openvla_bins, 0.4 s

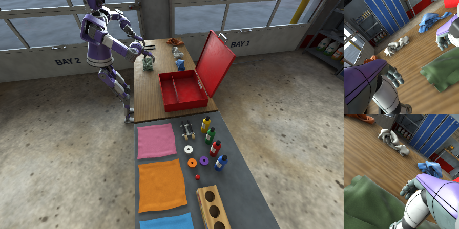R -256 -598 1607, 0 65 76, 99 -13 11, 68, tips 15 6 125, 21 88 125, 4 88 125, -13 89 122. L -364 -783 1670, 2 64 77, -98 15 -10, 50, tips 15 -14 124, 21 -79 125, 4 -79 125, -12 -80 121. Base. Camera 1734, -2 -64 -76

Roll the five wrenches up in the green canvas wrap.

128 133 133 128 128 128 180 128 128 128 128 128 128 128 128 128 128 128 128 128 128 128 128 128 128 133 128 128 128 128 128 128 128 128 128 128 128 128 128 128 128
